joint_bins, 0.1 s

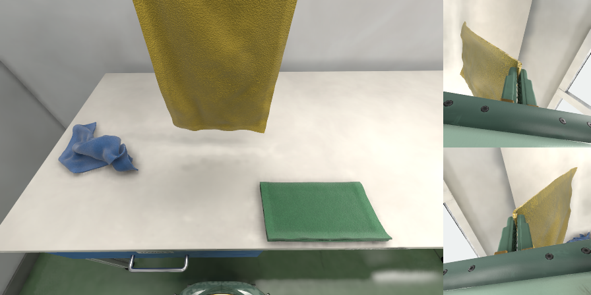R joints 140 24 -84 80 -129 120 105, 552 -124 1344, 61 1 -79, -79 0 -61, 4. L joints 138 27 -82 82 132 -122 7, 551 134 1346, 62 0 -79, 79 0 62, 4. Torso joints 293. Base. Head 0 52. Camera 160 -5 1321, 61 0 -79, 0 -100 0

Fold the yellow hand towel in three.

127 129 128 128 128 127 127 0 128 126 128 126 127 128 128 0 128 124 141 128 128 128
